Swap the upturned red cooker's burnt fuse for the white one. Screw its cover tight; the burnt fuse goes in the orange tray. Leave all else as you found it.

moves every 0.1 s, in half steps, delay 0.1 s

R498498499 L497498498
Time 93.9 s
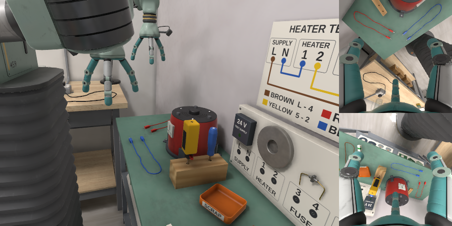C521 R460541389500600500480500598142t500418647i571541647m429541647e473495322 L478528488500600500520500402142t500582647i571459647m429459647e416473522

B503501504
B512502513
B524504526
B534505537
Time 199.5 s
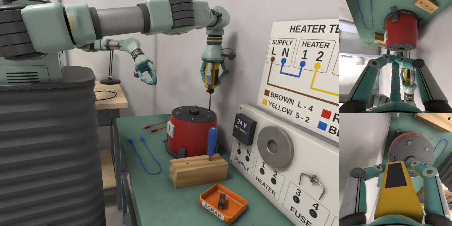C521 R545546460504600502401504486040t500470646i527513646m480511645e503489400 L483555493552564443542539582000t500507646i506496647m493496647e388518554

R498488496498462499500t502532484m515478488
R498488496499466497500t502532484i466474474m518481488
R496488495499472497500t502533484i469472474m520483488
R496488495499482497500t501533484i472470475m523486488
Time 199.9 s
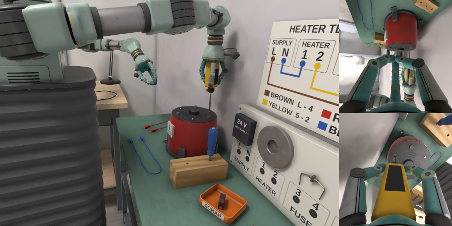C521 R545546460503600502408504462040t500469646i519517645m472505646e503488400 L483555493552564443542539582000t500507646i506496647m493496647e388518554

Rt501533484i474469475m525488488
Rt501533484i475468475m526490488
R496498495 Lt500497498
Rt501533484i476467476m526491488
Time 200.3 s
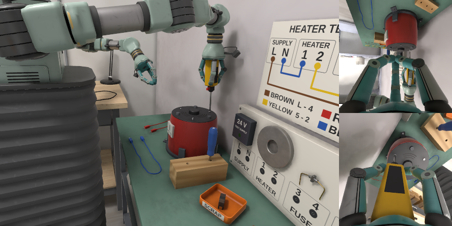C521 R545544460504600502410505457040t500469646i518517645m472505646e503487400 L483555493552564443542539582000t500507646i506496647m493496647e388518554

Rt501533484i477466477m526491488
R496494495
R493480493502502501500t501533484i477466476m526491488
R488464485502506501500
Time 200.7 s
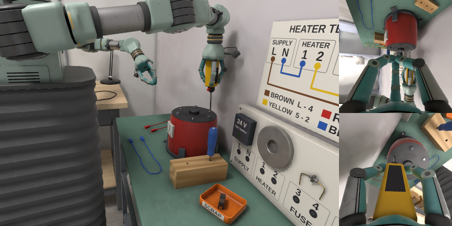C521 R545545460504600502410505457040t500469646i521516646m474508646e503487400 L483555493552564443542539582000t500507646i506496647m493496647e388518554

R470462463501520503500
R450468439498534503500e524486422
R432474415497546505500e528486395
R421474403498554506500
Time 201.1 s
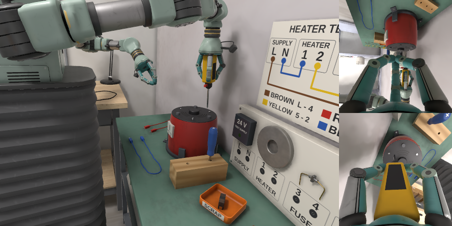C521 R539539454503600501404503471040t500469646i524514646m477510646e505483391 L483555493552564443542539582000t500507646i506496647m493496647e388518554

R426480409498552506500
R439488427497542505500t501533484i470469475m522488488
R460496456498526503500
R480504479
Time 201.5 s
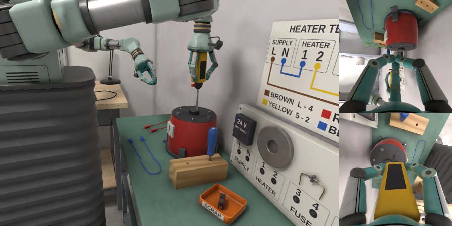C521 R527536438501600500400501500040t500469646i525514646m478510646e508482371 L483555492552564444542539582000t500507646i506496647m493496647e388518554

R493510493499504502500
R498510499
R498506496
hold
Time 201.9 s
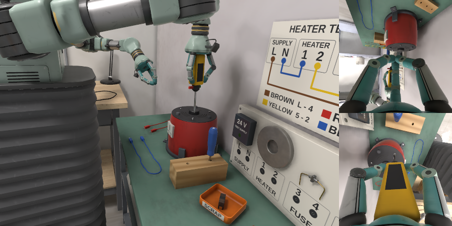C521 R526538437500600499400500504040t500469646i525514646m478510646e509483369 L483555493552564443542539582000t500507646i506496647m493496647e388518554

hold
Rt501533484i470469474m522489488
hold
R498496499
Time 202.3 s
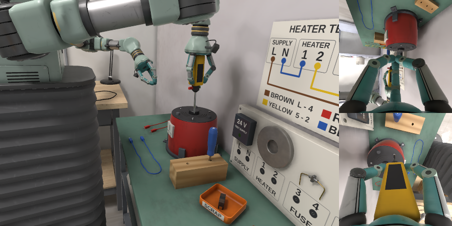C521 R525539437500600499400500504040t500469646i525514646m478510646e509483368 L483555493552564443542539582000t500507646i506496647m493496647e388518554

hold
R498496499
R500496500
hold
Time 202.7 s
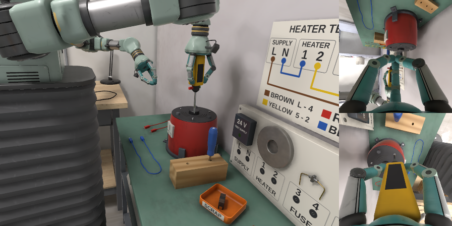C521 R526539437500600499400500504040t500469646i525513646m478510646e509483369 L483555493552564443542539582000t500507646i506496647m493496647e388518554

hold
Rt501532484i469470474m521489489
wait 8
R496496495t501532484m520490490
Rt501532484
Rt501532484
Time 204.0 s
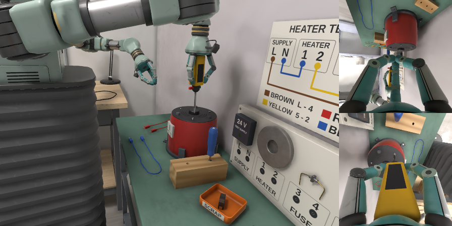C521 R526539437500600499400500504040t500469646i525513646m478511646e509483369 L483555493552564443542539582000t500507646i506496647m493496647e388518554

Rt501532484
Rt501532484
R499496497t501532484
R500498500502500504500t501532484
R500500500503500507500t501532484
R500500500503500507500t501532484
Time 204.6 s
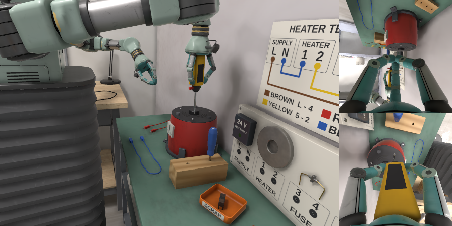C521 R526539437499600499400499504040t500469646i525513646m478511646e509483369 L483555493552564443542539582000t500507646i506496647m493496647e388518554

Rt501532484
Rt501532484
Rt501532484
Rt501532484
Rt501532484
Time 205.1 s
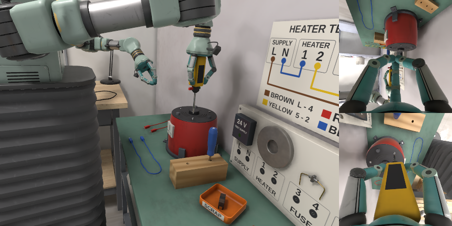C521 R526540438496600500400496504040t500469646i525513646m478511646e509484369 L483555493552564443542539582000t500507646i506496647m493496647e388518554

R498496496t501532484
Rt501532484
Rt501532484
Rt501532484m520491490
Rt501532484
Rt501532484
Rt501532484
R498498496t501532484
R498506496t501532484
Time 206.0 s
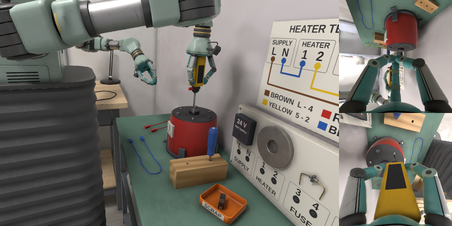C521 R526540438496600500400496504040t500469646i526513646m479511646e509484369 L483555493552564443542539582000t500507646i506496647m493496647e388518554

R498516496t501532484
R497520498t501532484
R497520498t501532484
R498518496t501532484
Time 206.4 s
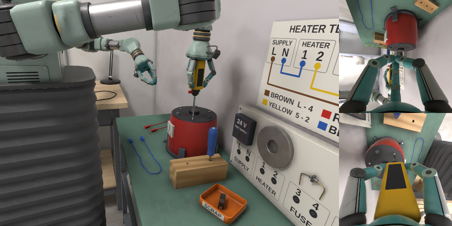C521 R526543438496600500400496504040t500469646i526513646m479511646e510486369 L483555493552564443542539582000t500507646i506496647m493496647e388518554

R498514496t501532484
R498512496t501532485
R498516496t501532484
Rt501532485
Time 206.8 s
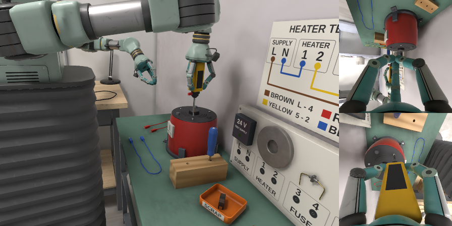C521 R526545438497600501400497504040t500470646i526513646m479511646e510488369 L483555493552564444542539582000t500507646i506496647m493496647e388518554

R499516497t501532485
Rt501531485
Rt501531485
Rt501531485
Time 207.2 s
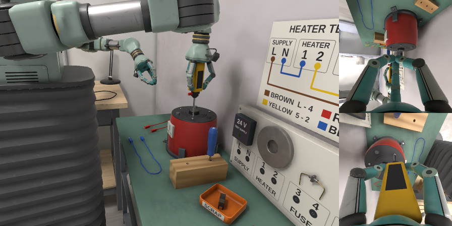C521 R526545438497600501400497504040t500470645i527513646m479512645e510488369 L483555493552564443542539582000t500507646i506496647m493496647e388518554

Rt501531485
R498516496t501531485
Rt501531485i467471474m518489491
Rt501531485
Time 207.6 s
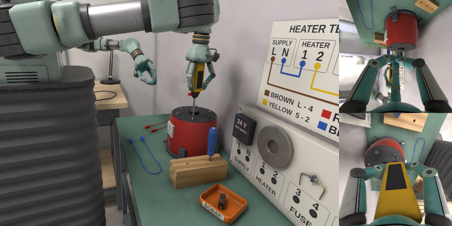C521 R526545438497600501400497504040t500470645i527513646m480512645e510488369 L483555493552564443542539582000t500507646i506496647m493496647e388518554

Rt501531485
Rt501531485
Rt501531485
Rt501531485
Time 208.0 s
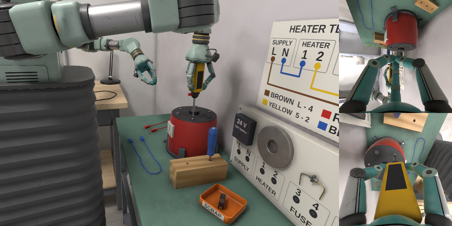C521 R526545438497600501400497504040t500470645i526513646m479512645e510488369 L483555493552564443542539582000t500507646i506496647m493496647e388518554

R498516496t501531485
Rt501531485
Rt501531485
Rt501531485
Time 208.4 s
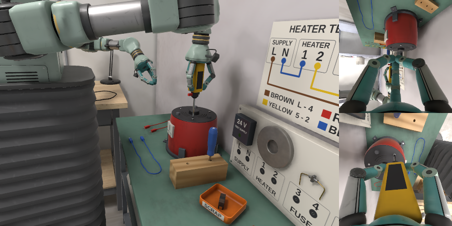C521 R526545438497600501400497504040t500470645i526513646m479512645e510488369 L483555493552564443542539582000t500507646i506496647m493496647e388518554

Rt501531485
Rt501531485
Rt501531485
R499514494t501531485
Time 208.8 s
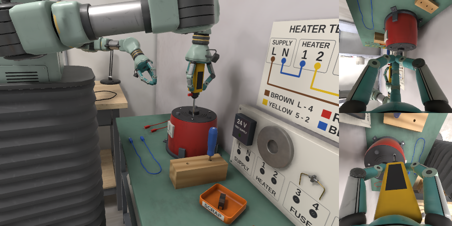C521 R526545438497600501400497504040t500470645i526513646m479512645e510488369 L483555493552564443542539582000t500507646i506496647m493496647e388518554

Rt501531485
Rt501531485
R498514496t501531485
Rt501531485i467471473
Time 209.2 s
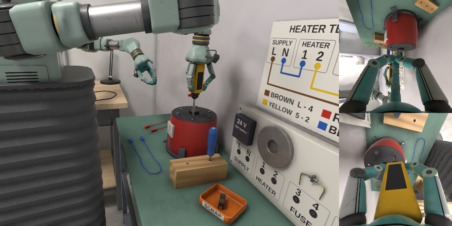C521 R526546438497600501400497504040t500470645i527513646m480512645e510488369 L483555493552564443542539582000t500507646i506496647m493496647e388518554

Rt501531485
Rt501531485m517488491
Rt501531485m516487491
Rt502531485m514486491
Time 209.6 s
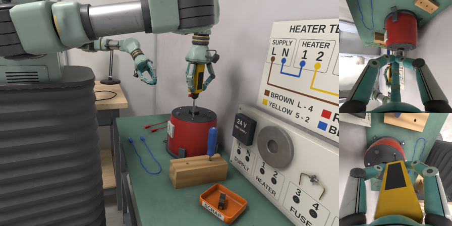C521 R526546438497600501400497503040t500470645i531511646m483514645e510488369 L483555493552564443542539582000t500507646i506496647m493496647e388518554

Rt502531485i461476473m512484491
Rt502531486i459477474m510482492
Rt502531486i458479474m509480492
Rt502531485m508480491
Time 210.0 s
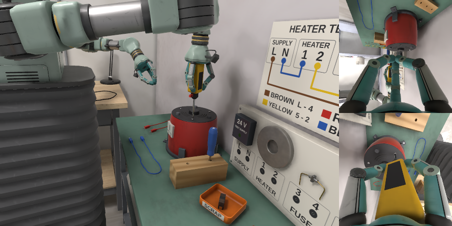C521 R526546439498600501400498501041t500470645i534508646m486515644e510489369 L483555493552564443542539582000t500507646i506496647m493496647e388518554

Rt502531486i457480474m508479491
Rt502531486m509478491
R500510490t502531486i457480474m509477490 Lt500496498
R500506490499498502500t502531486i457481474
R500500490499486502500t502531486m509476490
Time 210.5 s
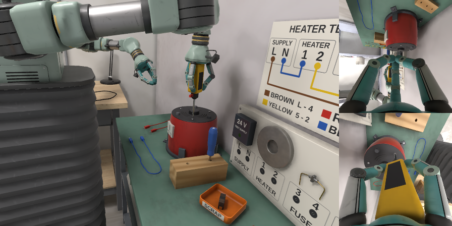C521 R526546439498600501400497501041t500470645i533509646m486515645e510489369 L483555493552564443542539582000t500507646i506496647m493496647e388518554

R498496492499476502500t502531485m509476489
R500492493499470502500t502531485i457481473
R499490494499468502500t502531485i457479471m512477488
R498488496499468502500t502531485i458477470
